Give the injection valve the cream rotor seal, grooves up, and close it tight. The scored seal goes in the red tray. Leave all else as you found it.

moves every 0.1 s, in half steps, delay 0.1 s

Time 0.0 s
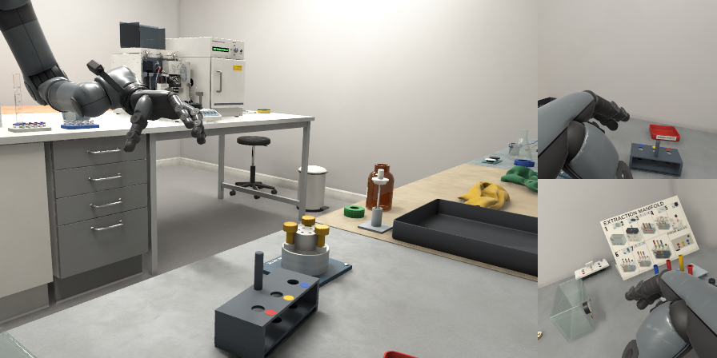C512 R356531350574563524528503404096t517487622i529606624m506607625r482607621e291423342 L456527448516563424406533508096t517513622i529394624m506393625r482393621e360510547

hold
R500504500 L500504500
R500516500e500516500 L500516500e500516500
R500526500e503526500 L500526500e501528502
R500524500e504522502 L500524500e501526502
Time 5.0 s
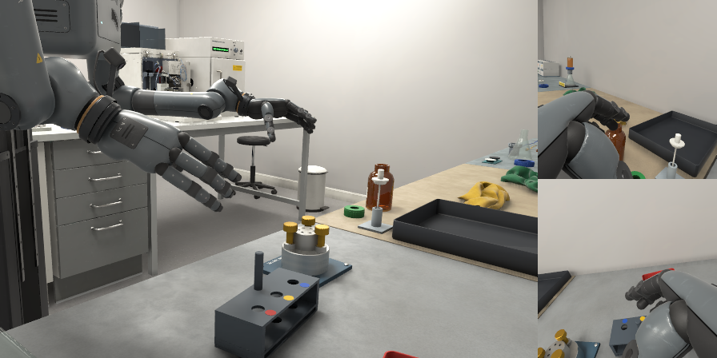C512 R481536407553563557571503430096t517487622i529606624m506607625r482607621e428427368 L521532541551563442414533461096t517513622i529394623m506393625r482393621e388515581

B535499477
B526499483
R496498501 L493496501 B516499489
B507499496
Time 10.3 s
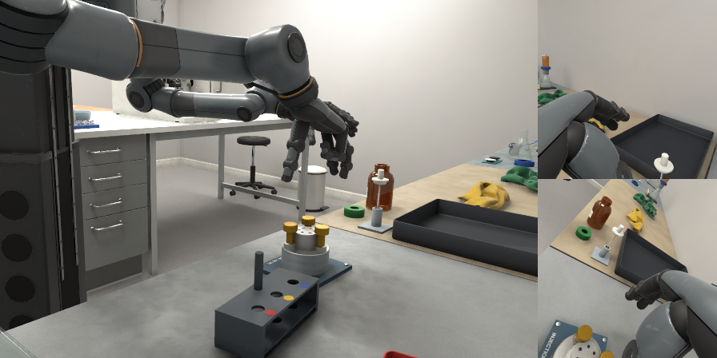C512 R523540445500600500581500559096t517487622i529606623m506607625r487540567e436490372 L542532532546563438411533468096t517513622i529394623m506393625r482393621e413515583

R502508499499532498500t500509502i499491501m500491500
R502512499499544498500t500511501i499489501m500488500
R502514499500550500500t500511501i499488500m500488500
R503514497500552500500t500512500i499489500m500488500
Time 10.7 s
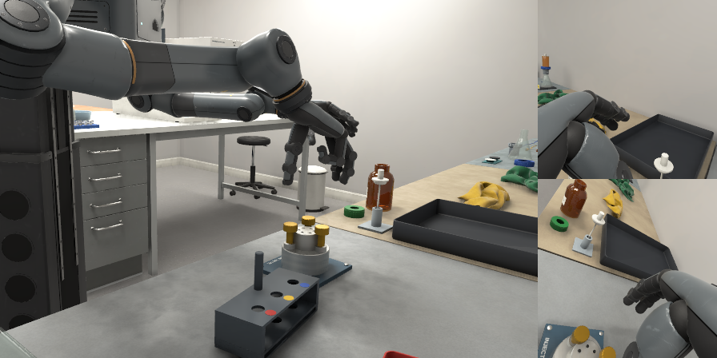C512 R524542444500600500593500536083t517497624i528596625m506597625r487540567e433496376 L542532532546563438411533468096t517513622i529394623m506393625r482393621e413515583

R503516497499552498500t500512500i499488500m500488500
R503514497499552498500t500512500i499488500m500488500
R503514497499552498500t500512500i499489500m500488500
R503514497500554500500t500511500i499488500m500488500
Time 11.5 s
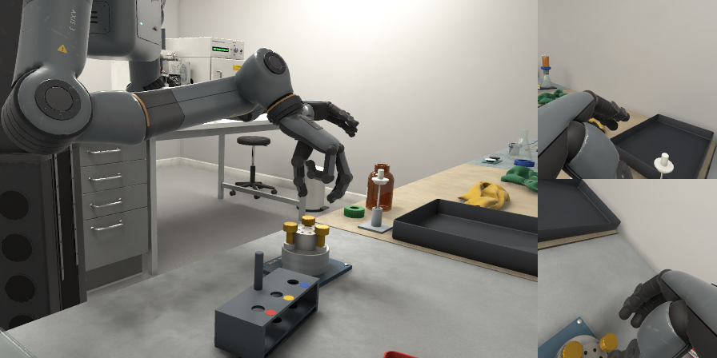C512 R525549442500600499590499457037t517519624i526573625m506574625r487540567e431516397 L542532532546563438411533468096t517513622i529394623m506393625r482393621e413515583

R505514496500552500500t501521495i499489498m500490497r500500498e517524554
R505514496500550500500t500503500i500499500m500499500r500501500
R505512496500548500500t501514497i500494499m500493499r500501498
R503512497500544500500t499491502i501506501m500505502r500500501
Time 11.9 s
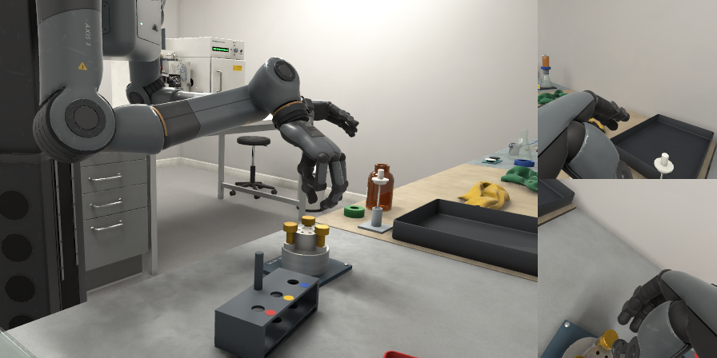C512 R526552441500600500567500426021t517530622i525567624m506568623r487540566e435521409 L542532532546563438411533468096t517513622i529394623m506393625r482393621e413515583

R502510496497538500500
R502508496497528500500t499490502m500505501
R502506499500520500500
R500502500500512500500
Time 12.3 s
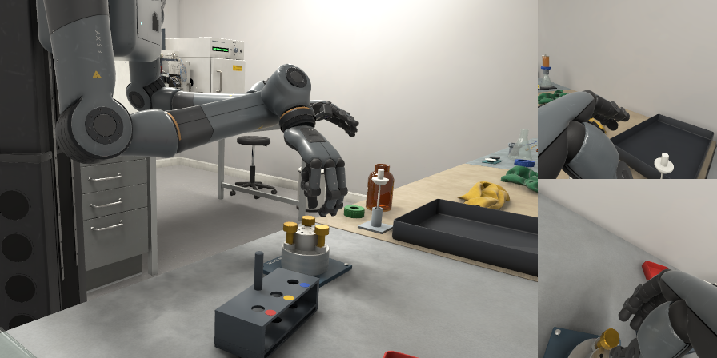C512 R526555441500600499546499411031t517523623i526571625m506571625r487540567e438523418 L542532532546563438411533468096t517513622i529394623m506393625r482393621e413515583

R500500500
hold
hold
R505518496500512500500
R508536493503524500500
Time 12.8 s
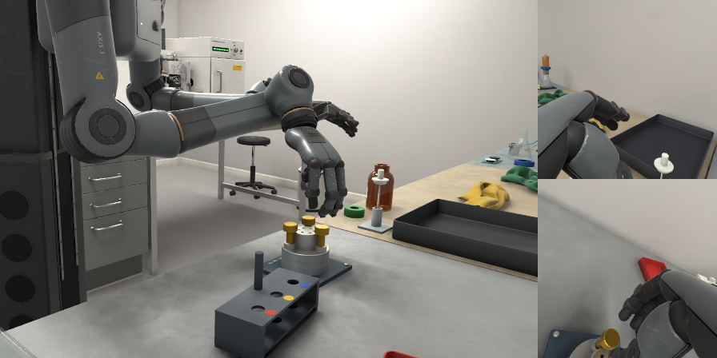C512 R526555441500600499542499409032t517522624i526571625m506571625r487540567e439524420 L542532532546563438411533468096t517513622i529394623m506393625r482393621e413515583

R507540496503528500500e513502521
R504532499500524500500
R502518499500514500500
hold
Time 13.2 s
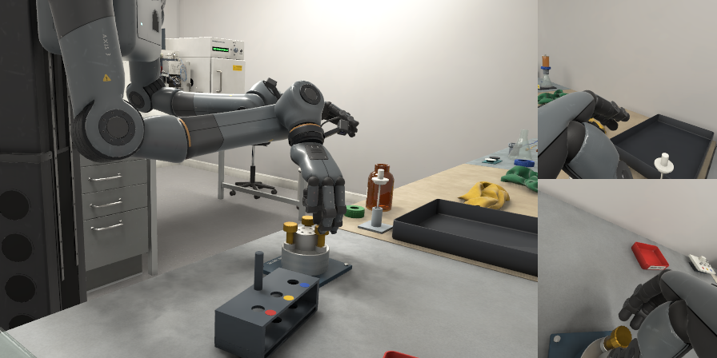C512 R528562440500600500525500403032t517522624i526571625m506571625r487540567e441524424 L542532532546563438411533468096t517513622i529394623m506393625r482393621e413515583

hold
hold
Rt500504500i500497500m500497500
R500500500500498500500t500506500i500495500m500495500
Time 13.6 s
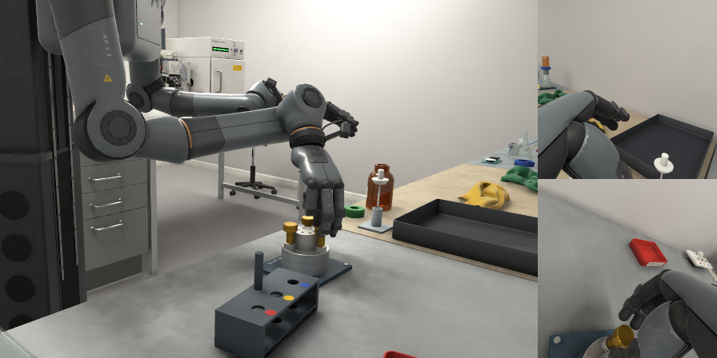C512 R528563440500600501523501403032t517522624i526571625m506571625r487540567e441524425 L542532532546563438411533468096t517513622i529394623m506393625r482393621e413515583

R500500500500496500500t500506500m500495500
Rt500505500i500495500m500495500
R500500500500498500500t500504500i500495500m500495500
R500500500500498500500t500502500i500498500m500498500
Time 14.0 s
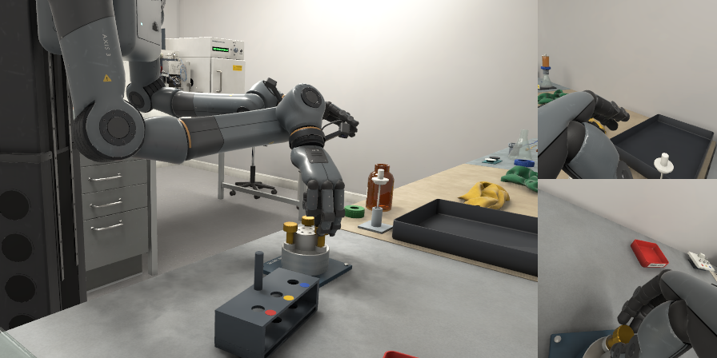C512 R528563440500600501525501403021t517528624i525566625m506566625r487540567e441524424 L542532532546563438411533468096t517513622i529394623m506393625r482393621e413515583

R500500500500496500500t502520493i499491497m500491496r500500499
R498500501500490500500t505539481i499482493m500482491r500500497
R498500501500458500500t507547472i498477489m500477487
R499500498500424500500t507544475i498478490r500500497
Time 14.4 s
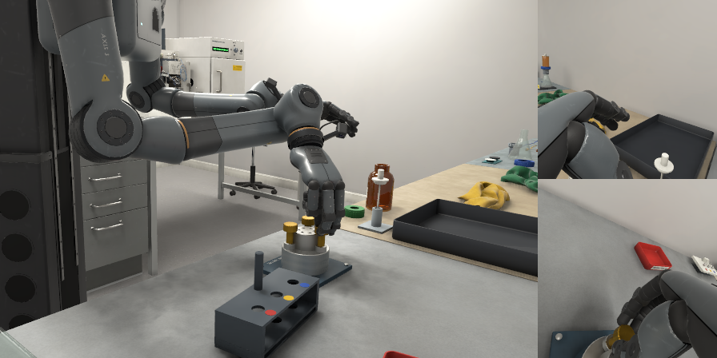C512 R528563440500600500533501405015t517532623i525563624m506565624r487540565e440524423 L542532532546563438411533468096t517513622i529394623m506393625r482393621e413515583

R499498498500402500500t507544474i498477490m500475487r500500497e458472393
R497500497500392500500t507542476i498478491m500476488r500500497
R497500497502390499500t506538480i498480493m500479490r500500497e469442379
R500500497502390499500t505534484i499483494m500482492r500500497
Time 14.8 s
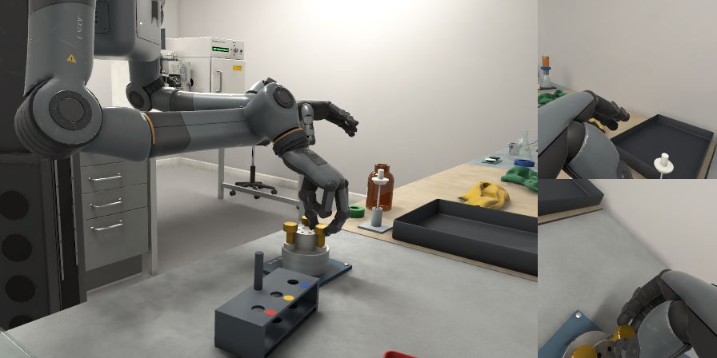C512 R527563440500600500588500453014t517533623i525563624m506564624r487540561e432519403 L542532532546563438411533468096t517513622i529394623m506393625r482393621e413515583

R500500497500388500500t504529487i499485495m500484493
R500502497501390502500t503525490i499488496m500486494r500501497e533396397
R500502497501394502500t502522492i499489496m500488495
R499502498501398502500t502520493i499491497
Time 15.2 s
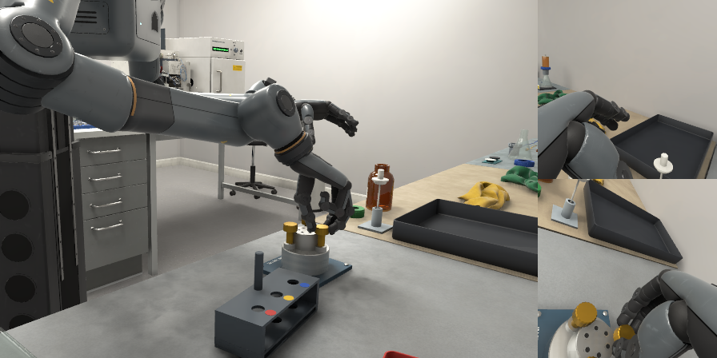C512 R527563440500600499594500533015t517532623i525563624m506564624r487541558e434501379 L542532532546563438411533468096t517513622i529394623m506393625r482393621e414515583

R500502497501408502500t502520493m500489496r500501499
R502500496501422502500t503523492i499490497m500487495r500502499
R502500496501430502500t504530487i499486495m500485493
R502502496500428500500t504534484i499483494m500482492
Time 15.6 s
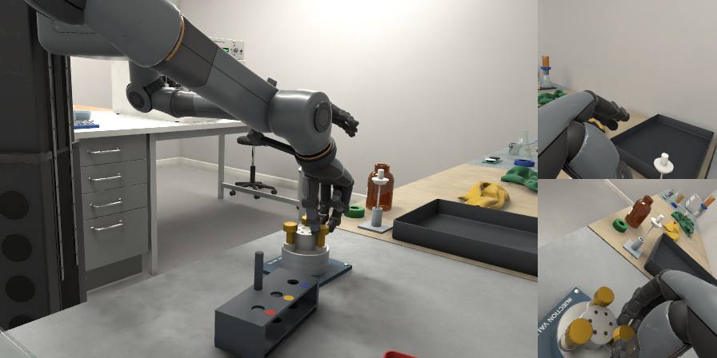C512 R527563440500600499554500584015t517531623i525563624m506564624r486542556e451477369 L542532532546563438411533468096t517513622i529394623m506393625r482393621e413515583

R502500496500426500500
R502500499501422502500t504535483i499482493m500481491
R502500499501412502500
R502500499501398502500t503533485i499483494m500482492
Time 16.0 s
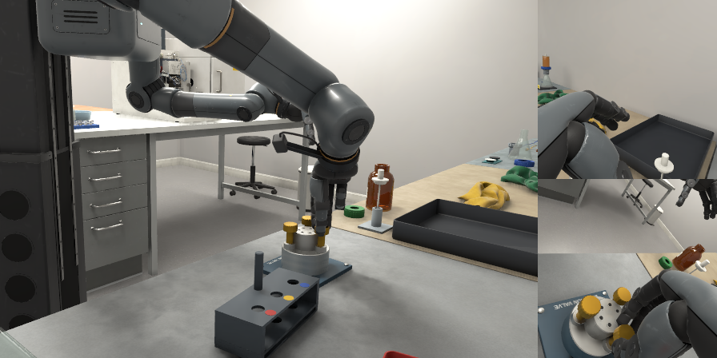C512 R527563439501600500500500600015t518532623i525563624m506564624r486543556e462473372 L542532532546563438411533468096t517513622i529394623m506393625r482393621e413515583

R503500500498390501500t503531486i499484494m500483492
R503500500498390501500t502529488i499485495m500484493
R501500502498390501500t502527489i499486495m500485493e569510567
R501500502498388501500t502526490i499487496m500486494
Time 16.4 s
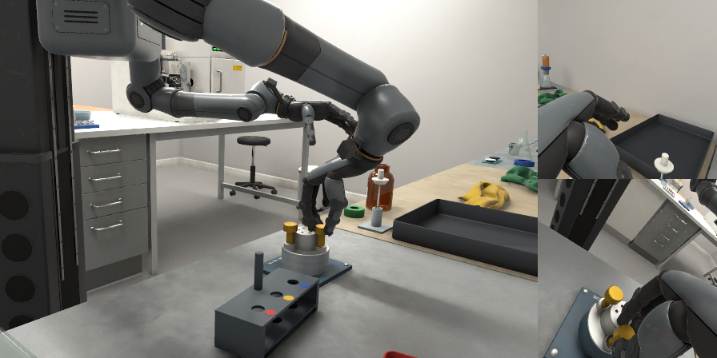C512 R528563439501600501428500569015t517532623i525563624m506564624r486543556e476479384 L542532532546563438411533468096t517513622i529394623m506393625r482393621e413515583

R501498502499388498500t502525490i499488496
R500498500499390498500t502524491
R500500500497390500500i499489496m500487494e535490544
R500500500497390500500i499488496
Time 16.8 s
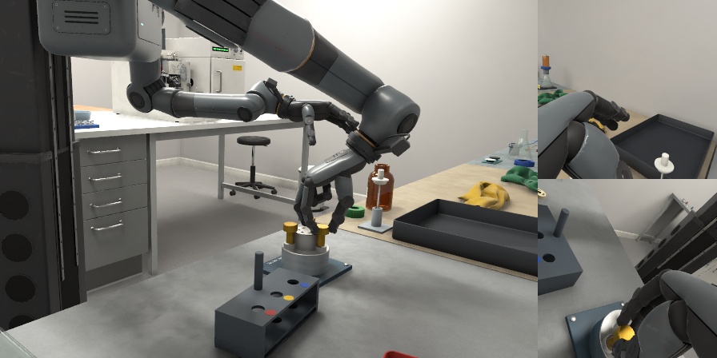C512 R528563440500600502400501493015t517531623i525563624m506564624r486543556e486480397 L542532532546563438411533468096t517513622i529394623m506393625r482393621e413515583

R500498503499390498500t502525490e521480519
R500498500499392498500t502527489i499488496m500486494e521464509
R499498498500426500500t502528488i499487495
R499498498498470501500t503530488i499486495m500485493
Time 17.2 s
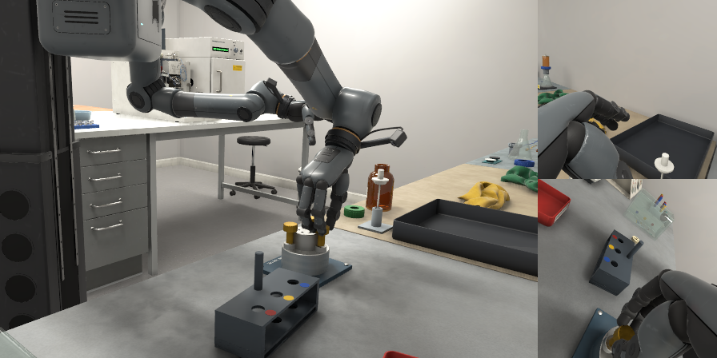C512 R528563440500600501435501424015t517531623i525562624m506564624r486543556e492475401 L542532532546563438411533468096t517513622i529394623m506393625r482393621e413515583

hold
Rt503530487
Rt502526490i499489496m500487494
R499500498500502497500t501511497i500495499m500494498
R497500500500506497500t500499500i500501500m500501500
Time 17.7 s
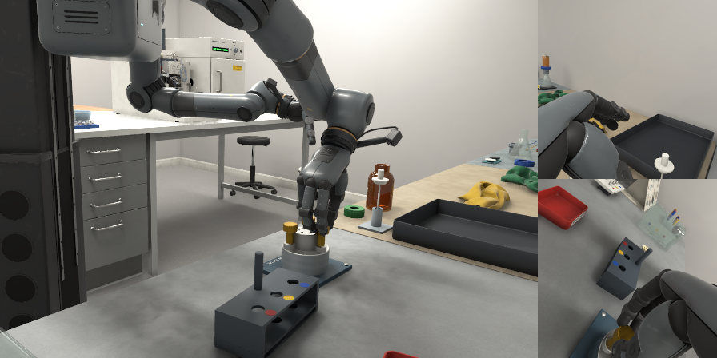C512 R528563440499600501441500420015t517531623i525562624m506564624r486543556e492474402 L542532532546563438411533468096t517513622i529394623m506393625r482393621e413515583

R499500498500538500500t500499500i500501500m500501500
R499500498500578500500t500499500i500502500m500502500
R499502498500602500500t500499500i500502500m500502500
R499502498500610500500t500498500i500504500m500504500e484510482
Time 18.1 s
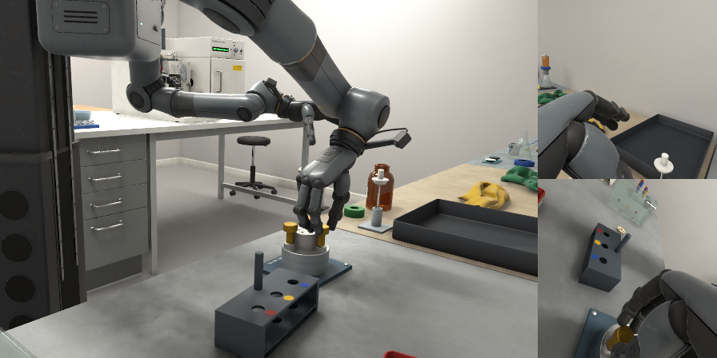C512 R528563440500600501414501449020t516528624i525564624m506566624r486543556e492475401 L542532532546563438411533468096t517513622i529394623m506393625r482393621e414515583

R499500498500610500500m500503500
R499498498500610500500t501498500i500501500m500501500
R496500498502610499500i500501500r500499505e460500445
R499500498502610499500
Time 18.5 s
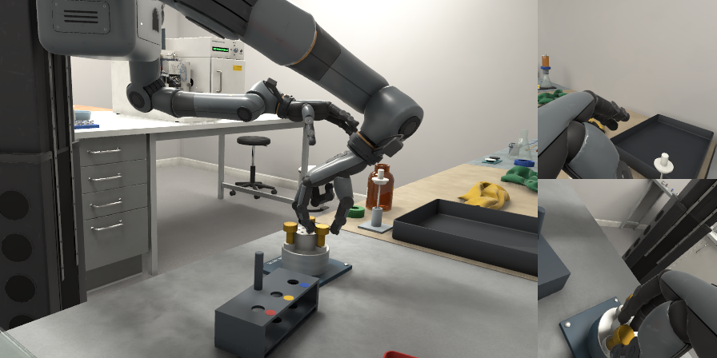C512 R528563440500600500405500530025t517526624i525567624m506569624r486543556e487478395 L542532532546563438411533468096t517513622i529394623m506393625r482393621e414515583

R499498498502610499500t500499500r500499505
R497498500500610500500r500499505e437482433
R498500501502610499500i500501500r500499505
R498500501502608499500r500499504
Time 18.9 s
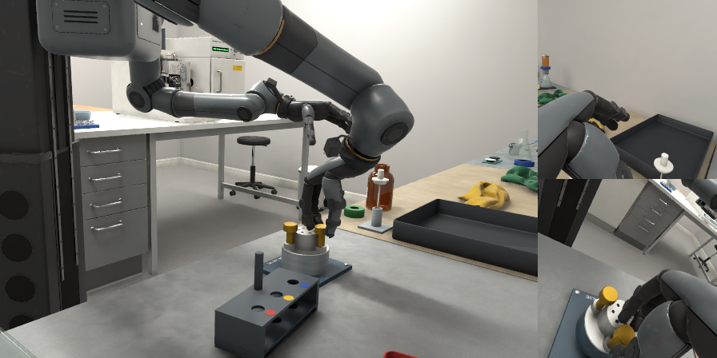C512 R527563439500600500458500591026t517525624i525568624m506568624r487541563e475475382 L542532532546563438411533468096t517513622i529394623m506393625r482393621e413515583

R498500501502596499500e444466453
R498500501500578497500
R498500501500568497500
R498500504502566499500r500500501e466494482
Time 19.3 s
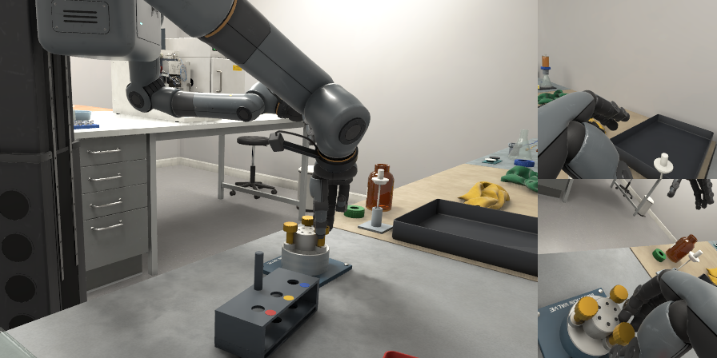C512 R527563439500600499524501597027t517525624i526569624m506568624r487541566e464469372 L542532532546563438411533468096t517513622i529394623m506393625r482393621e414515583

R498498507502562499500e447528485
R497498508502560499500e431562491
R497498505500564497500e423576500
R498500504499576496500
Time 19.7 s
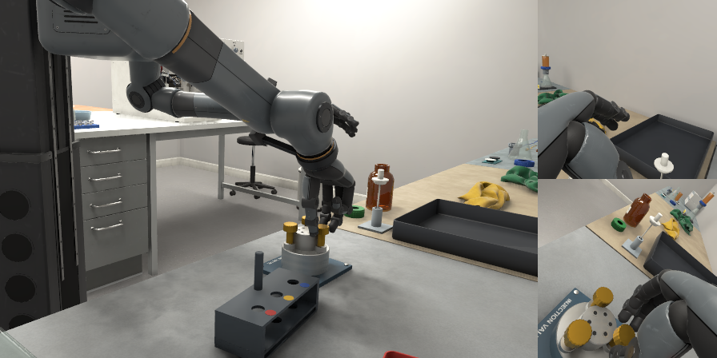C512 R527563440499600500566501575027t517525624i526569624m506568624r487541567e453474369 L542532532546563438411533468096t517513622i529394623m506393625r482393621e413515583

R501498504499588496500
R503498503499600498500
R504498502499608498500
R504498502497610497500e470606594
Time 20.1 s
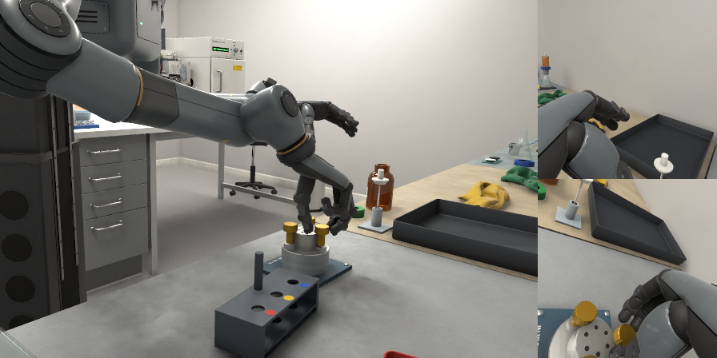C512 R527563440499600501599501516027t517525624i526569624m506568624r487541567e437496376 L542532532546563438411533468096t517513622i529394623m506393625r482393621e413515583

R503496503497610497500
R503496503497612497500
R503496503497612500500e531562619
R503496503497610500500
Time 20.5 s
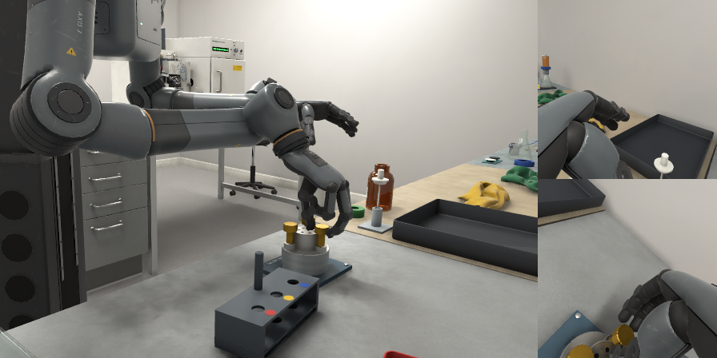C512 R527563439500600501577501437027t517525624i526569624m506568624r487541567e434516398 L542532532546563438411533468096t517513622i529394623m506393625r482393621e414515583

R504496502497608500500
R500498503497576500500
R498496504497532500500
hold
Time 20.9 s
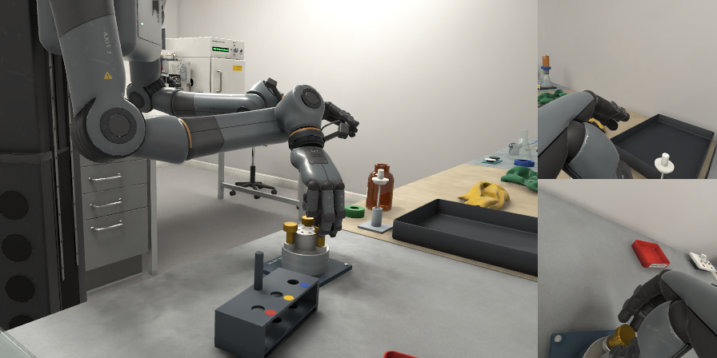C512 R528563440500600501523500403027t517525624i526569624m506568624r487541567e442524421 L542532533546563438411533468096t517513622i529394623m506393625r482393621e413515583

hold
hold
hold
R501500502
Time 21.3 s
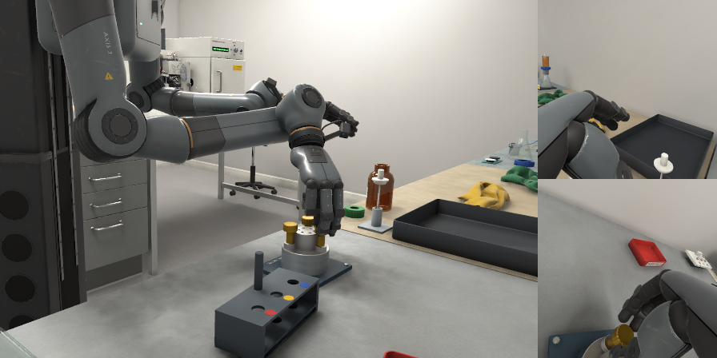C512 R527563440500600500522500403027t517525624i526569624m506568624r487541567e442524422 L542532532546563438411533468096t517513622i529394623m506393625r482393621e413515583

R503500500
hold
hold
hold
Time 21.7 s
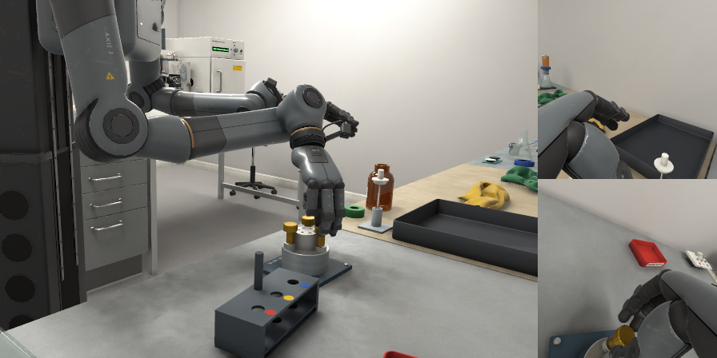C512 R528563440500600500523500403027t517525624i526569624m506568624r487541567e443524422 L542532532546563438411533468096t517513622i529394623m506393625r482393621e413515583

Rt500501500m500499500
R500498500500498500500t500505500i500496500m500495500
hold
R500500500500490500500e500498484
R498500501500456500500t500507498i500498499m500496498r500500499e483492446
R498500501501418502500t502521493i499492497m500490495r500500497
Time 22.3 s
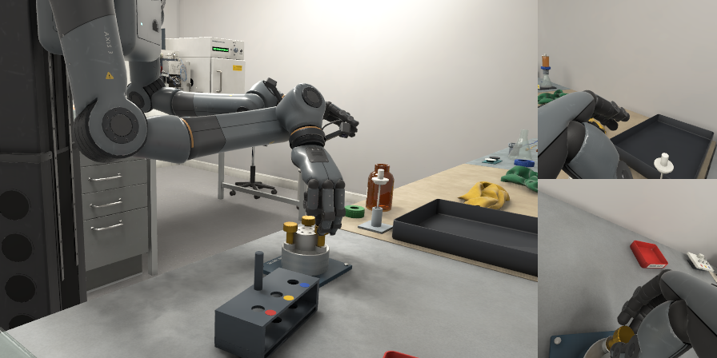C512 R528563440500600500526500403020t517528624i525565624m506565625r487541567e443523421 L542532532546563438411533468096t517513622i529394623m506393625r482393621e413515583

R497500500501398502500t502523492i499490497m500488495
R499500498500392500500t502525490i499490497m500486494r500500497e462450382
R499500498502390499500t502529488i499489497m500484493r500500497
R497500497502390499500t503532485i499488496m500483492r500500497
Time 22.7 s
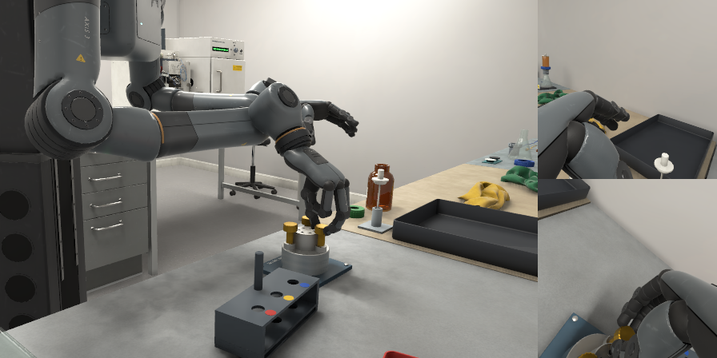C512 R528563440500600500583500444015t518531623i525562623m506564624r487541564e435517400 L542532532546563438411533468096t517513622i529394623m506393625r482393621e413515583

R499500496502390499500t503534483i499487495m500481491r500500497e506408394
R500500497500390500500r500500497
R503500497501392502500t502531486m500482492
R503500497501398502500t501526489i499490497m500485494r500501497
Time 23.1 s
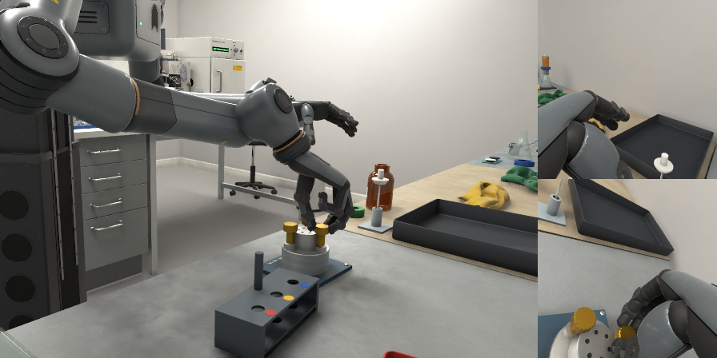C512 R527563440500600499597500524014t518533622i525561623m506565624r487541560e436498377 L542532532546563438411533468096t517513622i529394623m506393625r482393621e413515583

R503500497503412500500t501523491i500493498m500487495
R505500496503428500500t500520493i500495499m500489496r500501498
R506500495500436500500t500516495i500497499m500491497r500501499
R506500495498436501500t499514495i500497499m500492497r500501499
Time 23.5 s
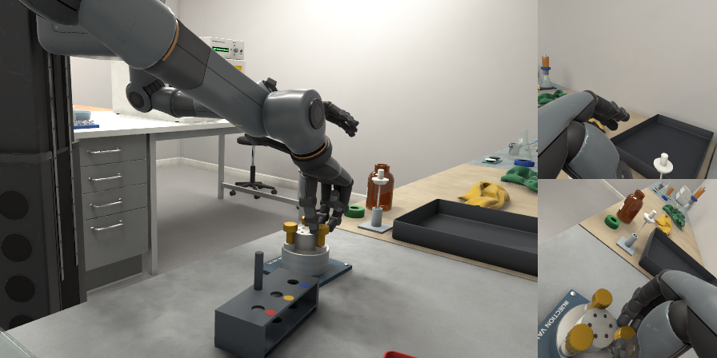C512 R527562440501600500561499579014t518532623i525561623m506565624r487542557e452475369 L542532532546563438411533468096t517513622i529394623m506393625r482393621e413515583

R507500496498432501500t499513496i500497499m500491497
R507500496501428502500t499516495i500495499m500489496
R507500499501422502500t500524491i499491497m500486494
R507500499501406502500t501529488i499488496m500483493
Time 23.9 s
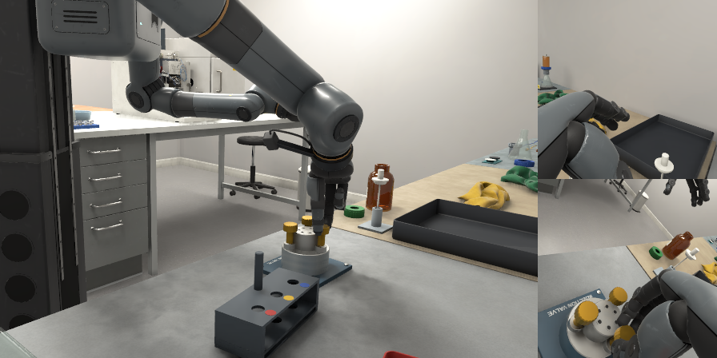C512 R527562440501600500515500599015t518532623i525562623m506565624r486543556e463470372 L542532532546563438411533468096t517513622i529394623m506393625r482393621e413515583

R508500501500394500500i499487496m500482493
R507500502500390500500t501528489i499488496
R508498503500390500500t501526489i499490496m500483493e569516567
R508500503498388501500t500523491i499492497m500486494e567508572
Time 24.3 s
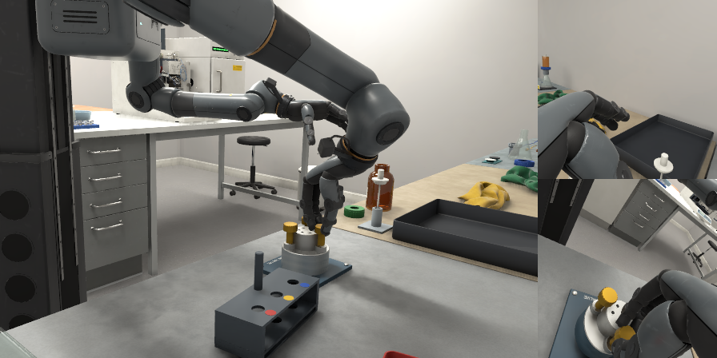C512 R527562439501600501444500583014t518532623i525561623m506565625r486543556e475477382 L542532532546563438411533468096t517513622i529394623m506393625r482393621e413515583

R507500505498388501500t500519493i500494498m500488495e561504571
R505498506498388501500t499515495i500496499m500490496
R505500506499388498500t499514496m500491497
R502500506499388498500t498513496i500496499
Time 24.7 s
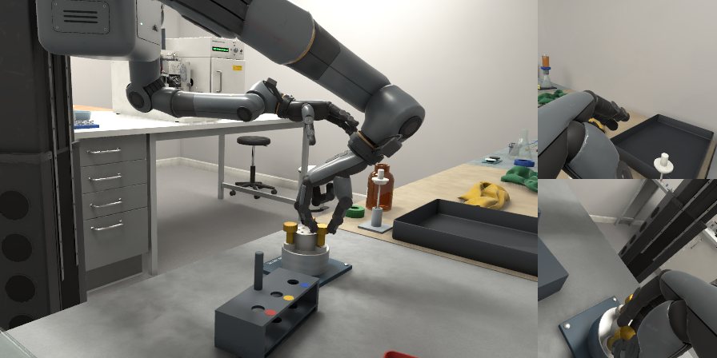C512 R528563439500600501401500514015t518532623i525562623m506565625r486543556e487477396 L542532532546563438411533468096t517513622i529394623m506393625r482393621e413515583

R502498506497388500500m500489496
R501500507497390500500t499514496e519484518
R501500507500406500500t499515495e516474510
R498498504500448500500t500516495i500495499m500489496
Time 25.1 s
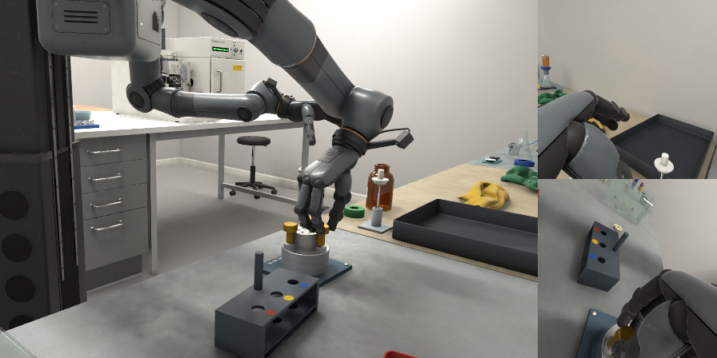C512 R528563440500600501423501436015t517531623i525562624m506565625r486543556e491476401 L542532532546563438411533468096t517513622i529394623m506393625r482393621e413515583

hold
R498500504t500517495
Rt499516495
Rt499510497i500497499m500493498
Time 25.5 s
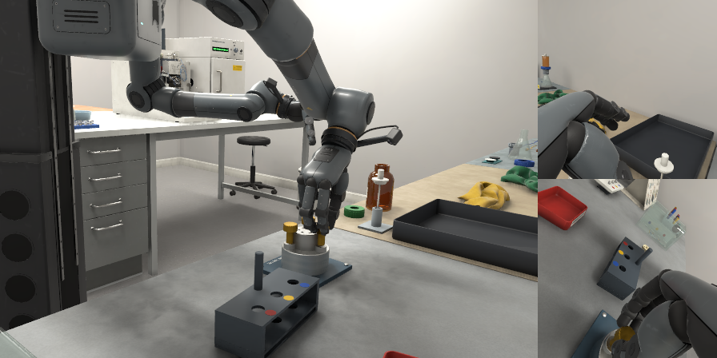C512 R528563440500600501440501420015t517531623i525561624m506565625r486543556e492473401 L542532532546563438411533468096t517513622i529394623m506393625r482393621e413515583

Rt500502500i500499500m500499500
R497500503500518500500t500499500i500501500m500501500
R497500503500558500500t500498500i500502500m500501500
R498500501500592500500i500502500m500502500e497510500
R500500500500606500500t500498500i500502500m500503500
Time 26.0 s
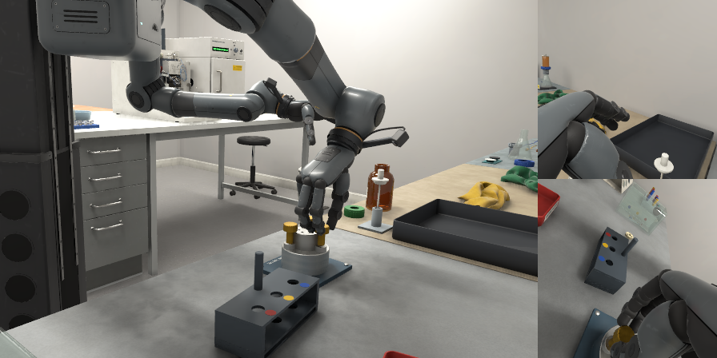C512 R528563440500600501419501441020t517528624i525564624m506566625r486543556e492475401 L542532532546563438411533468096t517513622i529394623m506393625r482393621e413515583

R500500500500610500500t500498500i500502500
R499500498501610502500
R499498498501608502500e464500452
R499498498500608500500
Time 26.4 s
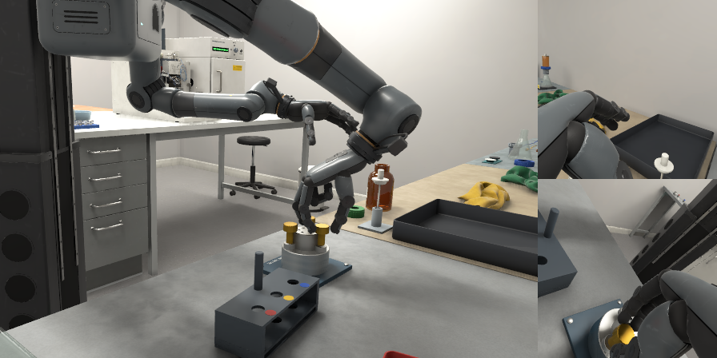C512 R528563440500600501402500520024t517527623i525566624m506569625r486543556e488477397 L542532532546563438411533468096t517513622i529394623m506393625r482393621e413515583

R497500500500610500500
R497500500502610499500r500500501e441484432
R497498500500608497500r500499503
R497500500502608499500t500499500i500501500r500499505
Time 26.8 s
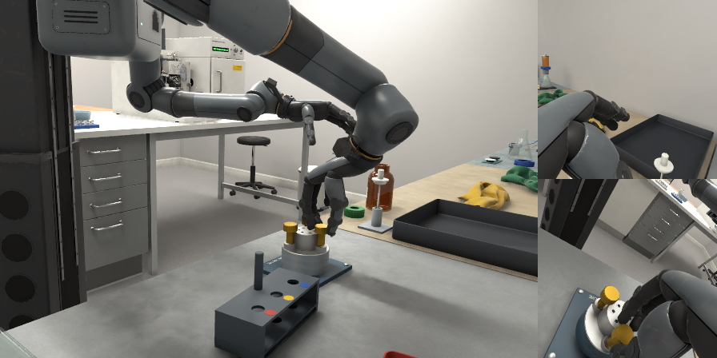C512 R528562440500600500449500586025t517526623i525566624m506569625r486543557e477475384 L542532532546563438411533468096t517513622i529394623m506393625r482393621e413515583

R498500501502602499500r500499505
R498500501500586500500r500499505e455466463
R498500501500572497500i500501500
R501500502500566497500r500499503
